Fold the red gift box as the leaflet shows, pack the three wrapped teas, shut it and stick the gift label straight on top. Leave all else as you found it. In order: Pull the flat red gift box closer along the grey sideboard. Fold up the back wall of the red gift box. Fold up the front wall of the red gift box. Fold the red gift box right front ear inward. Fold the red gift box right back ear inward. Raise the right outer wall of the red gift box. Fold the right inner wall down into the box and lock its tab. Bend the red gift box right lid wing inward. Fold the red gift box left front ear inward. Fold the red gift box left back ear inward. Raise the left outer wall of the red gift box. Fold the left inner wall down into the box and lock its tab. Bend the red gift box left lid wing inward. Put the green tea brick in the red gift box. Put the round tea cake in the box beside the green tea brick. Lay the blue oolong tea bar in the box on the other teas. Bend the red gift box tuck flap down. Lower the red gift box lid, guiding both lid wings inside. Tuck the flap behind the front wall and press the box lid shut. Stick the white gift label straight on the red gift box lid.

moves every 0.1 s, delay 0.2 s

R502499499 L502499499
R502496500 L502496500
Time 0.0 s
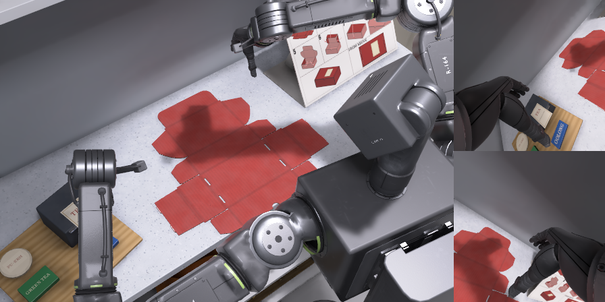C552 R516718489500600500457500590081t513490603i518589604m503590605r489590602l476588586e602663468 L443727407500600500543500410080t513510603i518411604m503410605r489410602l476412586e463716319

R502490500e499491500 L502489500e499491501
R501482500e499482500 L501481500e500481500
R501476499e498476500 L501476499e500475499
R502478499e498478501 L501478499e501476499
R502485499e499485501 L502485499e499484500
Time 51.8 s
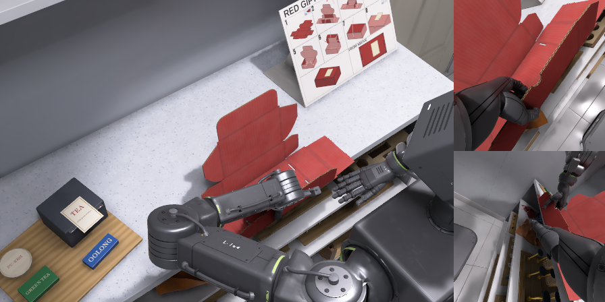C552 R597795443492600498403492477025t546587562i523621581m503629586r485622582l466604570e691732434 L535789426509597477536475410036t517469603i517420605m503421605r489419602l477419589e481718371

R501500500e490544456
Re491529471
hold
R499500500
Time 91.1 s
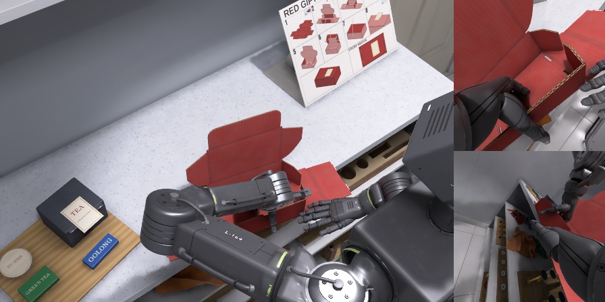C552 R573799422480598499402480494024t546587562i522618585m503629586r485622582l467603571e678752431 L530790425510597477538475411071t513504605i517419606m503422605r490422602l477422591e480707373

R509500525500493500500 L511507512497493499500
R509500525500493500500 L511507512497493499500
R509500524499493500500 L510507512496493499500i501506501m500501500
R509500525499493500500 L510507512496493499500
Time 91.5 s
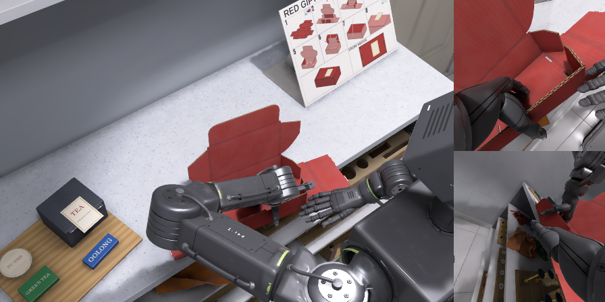C552 R575799429480598497403480486024t546587562i522618585m503629586r486622582l467603571e678745439 L533789429512597479545476414070t511502605i516417605m503421605r490424602l477423591e483709377

R509500524499493500500 L510507512497493499500t502495501e513504516
R509500525500494500500 L511507512497493499500
R509500524500494500500 L511507513497493499500
R509500523500494500500 L511507512496493499500
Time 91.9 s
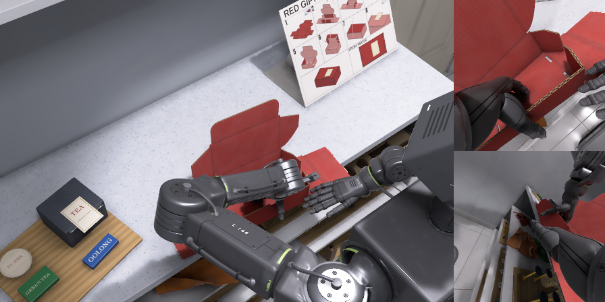C552 R578799437480598495405479478024t546587562i522618584m503629586r486622582l467603571e678737445 L536789433514597480551476418068t510500605i516417605m503422605r490424602l477423591e486710381

R506500517
Rr499500499
L503507500t502497501i502505501
Rr498500499 Lt502498501
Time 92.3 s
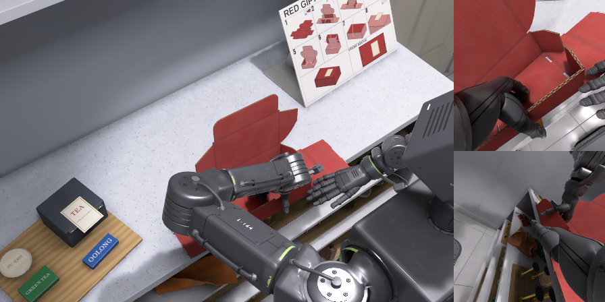C552 R580799443480598494406479473024t546587562i522618584m503629586r486622582l467603571e678734448 L538789437515597480556475421068t511500605i516417605m503422605r490424602l477423591e489710384

Rr497499501 L502507499497500499500m500499500
Lt502496500i502506501
Rr497500501
Rr497499501 Lt502494500m500501500
R510498506500500498500r497500500 L499502498497501499500t502495500i502508501m500502500r500501500
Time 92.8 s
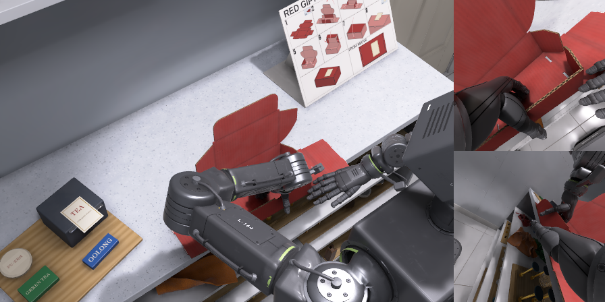C552 R580799443480598494406479473024t546587562i522618584m503629586r486621582l467603571e678734448 L538789437515597481557475421068t511500605i516417605m503421605r490424602l477423591e489711385

R528494514501499496500r496501499 L495493494497503499500t502495500i502508501m500503500r500503500l500502501
R537490527502498493500r496501500 L488488487497509499500t501498500i502507501m500502500
R534488539502496492500i500500499r499500500 L480488478498517499500t500499500i500505500m500503500r500505500l500504501
R519487549503495491500r502500500 L476494471499522500500t500508499i500495499m500495500r500493500l500494498e475483469
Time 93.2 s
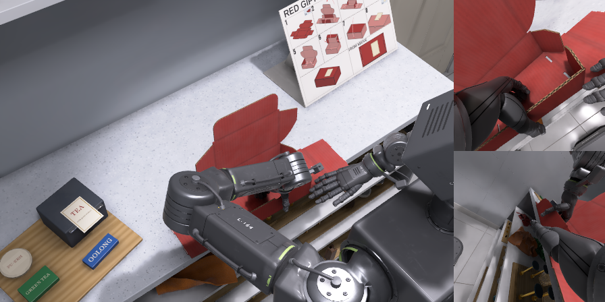C552 R585798446482598495406482472024t546587562i522619584m503629586r484622581l467603571e681728448 L537789436515597479555474421058t513495605i517423606m503424605r490425602l477424591e488709383

R501489554503495491500r502502498 L475502470499523500500e476488467
R493492541i501503496r501502497 L482504479499517500500i500495500e485492478
R493496524 Lt500503500
Rr500501498
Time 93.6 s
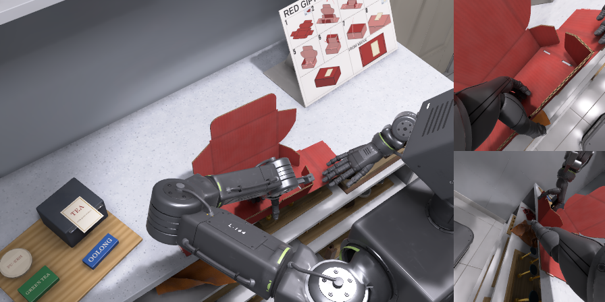C552 R591795462492600497406491466023t546587562i522617586m503629586r485622582l467603571e679727451 L530787428510596475536473411068t513501604i518420605m503420605r490420602l477420590e480705373

Ri500503496r500501499
Rr500502498
Rr500502497
hold
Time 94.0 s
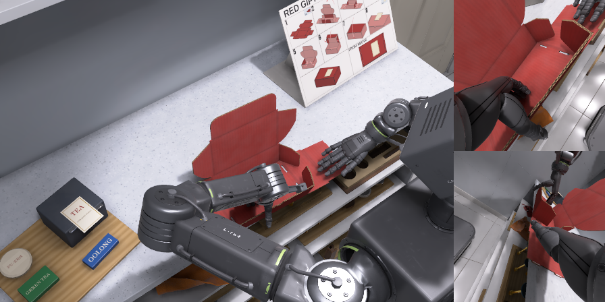C552 R590794466494600497406493466024t546587562i522618585m503629586r485621583l467603571e678727451 L528788426509596474531472409071t513503604i518420605m503419605r490419602l477420590e480705372

R499499500 L499500498
R499498503500499500500r500501499 L498500497500502500500
R496497511501498499500r500502498 L498503496
R487496526502497497500 L498510496500502500500
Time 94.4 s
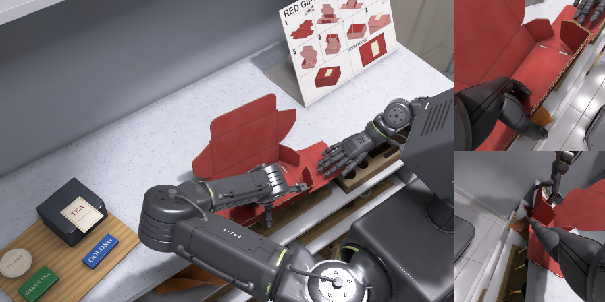C552 R589794466494600498406493466024t546587562i522618584m503629586r485620584l467603571e678727452 L528788426509596474531472409071t513503604i518420605m503419605r490419602l477420590e480705372

R475495541502496495500r500502498 L499515497
R464495549502495495500r500501498 L499513498
R461495545502495496500 L499511498
R471497531 Li501498500
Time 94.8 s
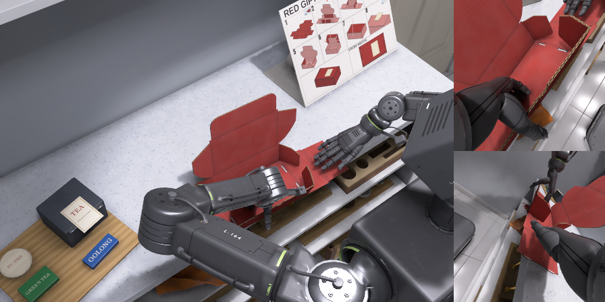C552 R585793475497600499407497462024t546587562i522618584m503629586r485622582l467603571e668733456 L528789426508596475529473408069t513503604i517421605m503420605r490419602l477420590e479706371

R484498516501498499500r500501499 Li501497500
R494499505r500502498 Lt500499500i501496500m500497501
Rr500501498 Li501495499
Rr500502498 Li501494499m500496501
